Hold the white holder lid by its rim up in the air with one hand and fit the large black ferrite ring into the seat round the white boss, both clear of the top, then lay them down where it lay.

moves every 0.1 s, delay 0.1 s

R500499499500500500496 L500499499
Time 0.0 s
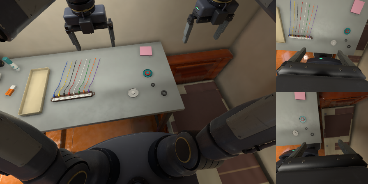C561 R561586351500600500599500516110e577533275 L467587343500600500599500515110e436533271

R499501498501497501500 L500501499501503499500
R498504498502493503489 L502504498503507498494
R496509496504488505500 L504509497505512496500
R495515495505485506493 L506515496507515495496
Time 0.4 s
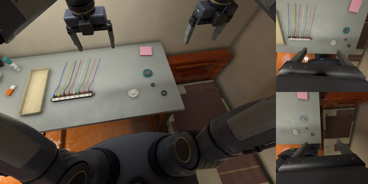C561 R561587351497600502598502522099e577533274 L467588343502600502600498509104e435533270

R494521493505483507500 L508521495507517495500
R493525492505483507493 L510524494508517495496
R492527492505483507500 L512526495508517495500
R491529491505482507494 L512529494508518494496
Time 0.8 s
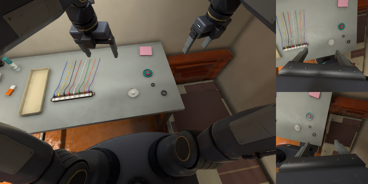C561 R558596349486599507589509545085e578533268 L471597342511599511598491485096e431532265

R491529491505483507500 L512529494507517494500
R491529491505483507493 L512528493507517495497
R491529491505483507500 L513528494507517495500
R491528490506483507493 L513528494507517495496
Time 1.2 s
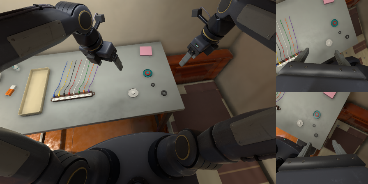C561 R555609345475596509573513567072e578532265 L477609340522596517590487459089e428532263

R491529490506483507500 L513528494507517495500
R490529491505483507493 L513528494508517494496
R490529491505483507500 L513529495508517494500
R490529491505483507500 L513528495507517495500
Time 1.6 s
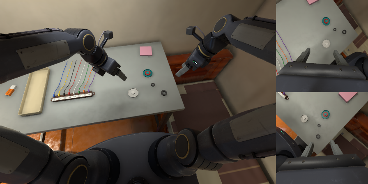C561 R551622342463592508553514584058e578533267 L482622338534592520576486437081e426533265

R489528491505482507500 L514528495507517495500
R488529492505482507500 L514528495507517494500
R488528492505483507500 L514528496507517494500
R488528492505483507497 L514527496508518495500
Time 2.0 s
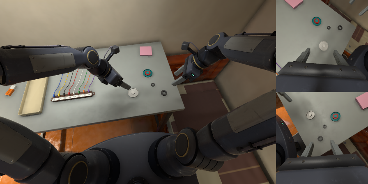C561 R546634339452588504529512595058e579534274 L488634336546587519557488419081e424536272

R489524493506483507497 L513524497508517495500
R489522494506482507500 L512522497508517494500
R490519495505483507500 L511519498507517494500
R491516496505483507500 L510516499507517495500
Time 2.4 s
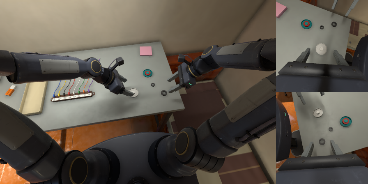C561 R541644337443582497504506600055e581537284 L493644335557581516535494406081e418544284

R493511496504486506500 L507511499506514496500
R495506497503490504500 L504506499505510497500
R497503498502494502500 L502503498503506498500
L501501499
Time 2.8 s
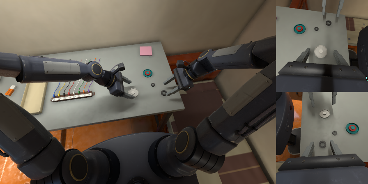C561 R539649336438578491486501599055e584542292 L496648335563577511517500401081e412553291

R500500499
hold
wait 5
R499499498
L500499498
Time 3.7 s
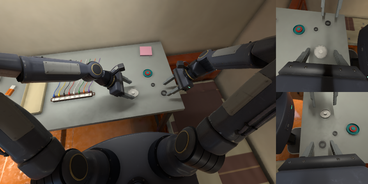C561 R539649336438578490485500599055e584542293 L496648335564577510516500401081e411554292

hold
R500499499
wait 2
R498503499 L502503500
R496509499 L505509502
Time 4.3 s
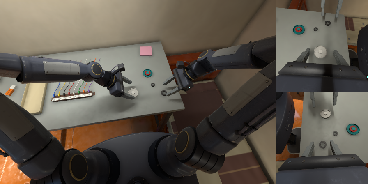C561 R539649335438578490485500599055e584542292 L496648335564577510516500401081e411554292

R495513499 L507514503
R496515499 L506517503
R498513499 L504514502
R499510499 L502511501
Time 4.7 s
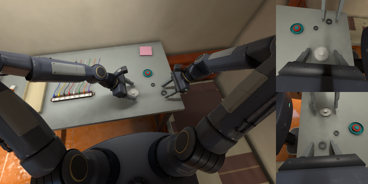C561 R537655335438578490485500599055e585544296 L499655336564577510516500401081e412557297

R499505500 L500506499
L499502499
hold
R500500499500500500465 L500499499500500500463
hold
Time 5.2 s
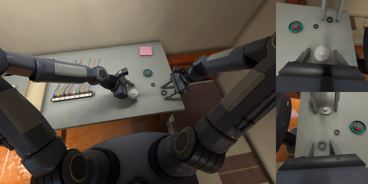C561 R537657335438578490485500599055e586546299 L499657336564576510516500401081e413559299

hold
R500499499
hold
hold
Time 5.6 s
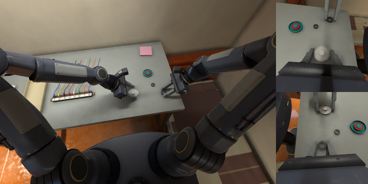C561 R537657335438578490485500599031e586546299 L499657336564577510516500401055e413559299

hold
hold
R499488499500500501500 L500495499
R497476500500500502500 L500490499
R490462501500500504500 L500482499
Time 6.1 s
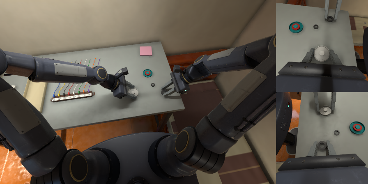C561 R537654335437577490485500599031e585545298 L499656336564577510516500401055e413559299

R482455501499500505500 L500477499
R471455502499500506500 L499474500
R462460503499499506500 L499474499
R455471504499500506500 L500477499
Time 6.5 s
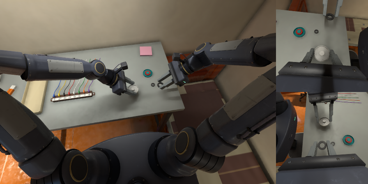C561 R528637337432573490485500599031e582540289 L499647336563577510516500401055e413554294

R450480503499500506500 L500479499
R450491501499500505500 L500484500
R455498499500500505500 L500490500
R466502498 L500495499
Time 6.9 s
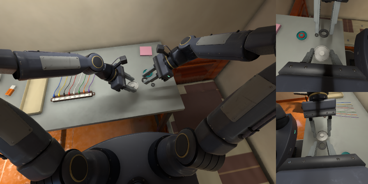C561 R508630338427568488484501599031e579539291 L499639336564577510516500401055e413549289

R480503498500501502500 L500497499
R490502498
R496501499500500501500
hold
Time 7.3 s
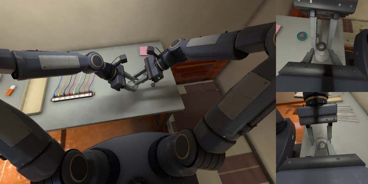C561 R500631337425565488484500599031e578541296 L499638336564577510516500401055e413549288

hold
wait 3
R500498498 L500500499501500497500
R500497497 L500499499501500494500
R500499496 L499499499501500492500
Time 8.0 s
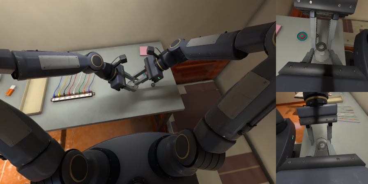C561 R500631337425565488484500599031e578541296 L499638336564576510516500401055e412549288

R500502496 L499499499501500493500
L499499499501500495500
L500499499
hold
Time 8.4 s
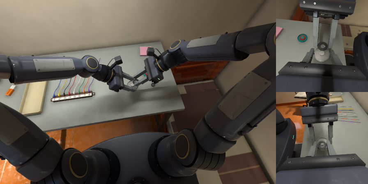C561 R500631336425565488484500599031e578541296 L499638336571569511516500401055e406554289

hold
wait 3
R499501499
R498502498
R496503498
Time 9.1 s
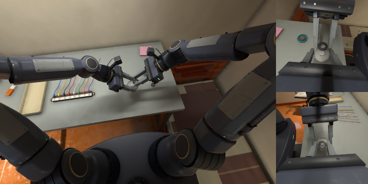C561 R500631336425565488484500599031e578541296 L499638336572569511516500401055e406555289

R496504498500500499500
R496504499
R496504499
R496503499
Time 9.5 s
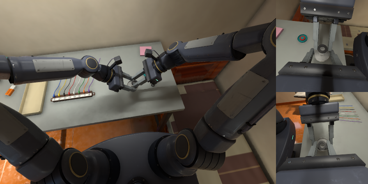C561 R499633336426566488484500599031e578541297 L499638336572569511516500401055e406555289

R496503498
R497504498
R497503498
R498502499
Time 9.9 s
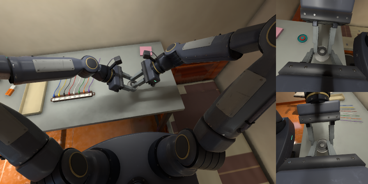C561 R497635336426566488484500599031e577542299 L499638336572569511516500401055e406554289

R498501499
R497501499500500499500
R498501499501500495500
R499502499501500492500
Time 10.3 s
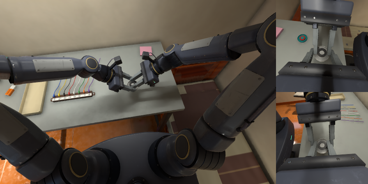C561 R496636336426566488484501599031e577543300 L499638336572569511516500401055e406554289

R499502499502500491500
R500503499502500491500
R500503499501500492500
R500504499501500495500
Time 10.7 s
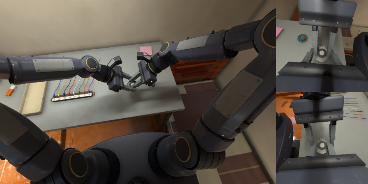C561 R496637336435575489484500599031e573540299 L499638336572569511516500401055e406554289

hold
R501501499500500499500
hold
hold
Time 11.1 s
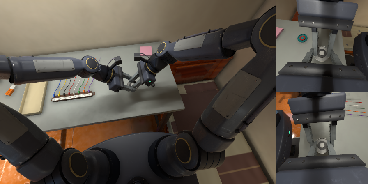C561 R496638336438578490484501599031e571540298 L499638336572569511516500401055e406555289

R500500499500500500504
R500500499500500500510
hold
R501500499
R503497499500500500497
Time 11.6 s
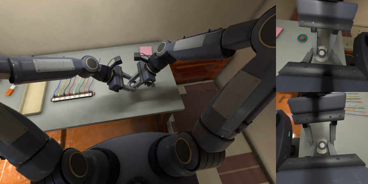C561 R496638336438578490484501599034e571540298 L499638336572569511516500401055e406555289

R506493499
R510487501
R516480502500500500519 L497503499
R525471504 L495511499
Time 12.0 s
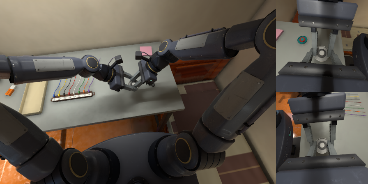C561 R498636336438578490484501599032e572539297 L500636336573568511515500401055e406554289

R531467505500500500540 L499514499
R533471505500500500540 L500519499
R534474505500500500534 L500524499
R533479505 L500526499
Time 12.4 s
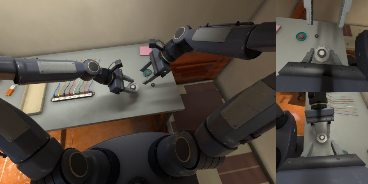C561 R512622338438578490485500599075e577535283 L499645336572569511516500401055e405559293

R529483504 L500525499
R522489503 L500520499
R514492501 L500517499
R507497500 L500512499
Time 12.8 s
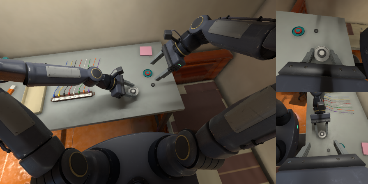C561 R522617340438578490485500599080e578534279 L499654336572569511516500401055e404564298

L500507499
L499503499
hold
L500500499
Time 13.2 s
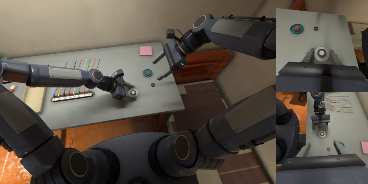C561 R523617340438578490485500599080e578534279 L499657336572569511516500401055e404567300

hold
L500500499500500500517
hold
hold
hold
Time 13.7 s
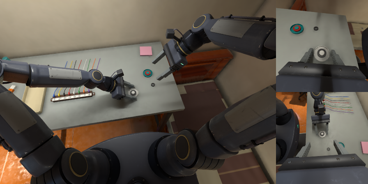C561 R523617340438578490485500599080e578534279 L499657336572569511516500401072e404567300

L500497499500500500507
L498488499
L496477499500500500512
L489466498
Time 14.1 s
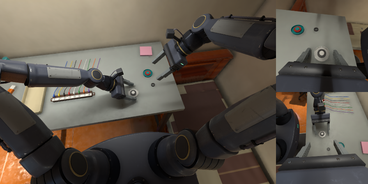C561 R523617340438578490485500599080e578534279 L499654336572569511516500401086e404566299

L482460496500500500509e495472465
L476460495e493474461
L473464495
L476473495
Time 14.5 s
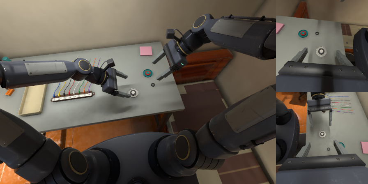C561 R523617340438578490485500599080e578534279 L491638335572569512516500401100e402555285

L482482496
L490491498
L497497499
hold
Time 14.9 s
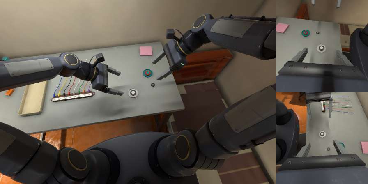C561 R523617340438578490485500599080e578534279 L484632334572569511516500401100e400551275

hold
hold
hold
hold
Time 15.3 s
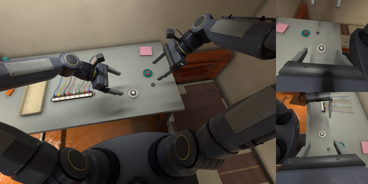C561 R523617340438578490485500599080e578534279 L484632334572569511516500401100e400551275

hold
hold
hold
hold
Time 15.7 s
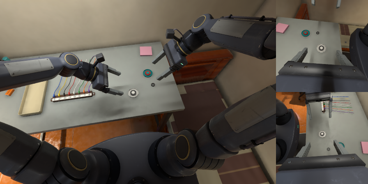C561 R523617340438578490485500599080e578534279 L484632334572569511516500401100e400551275

done
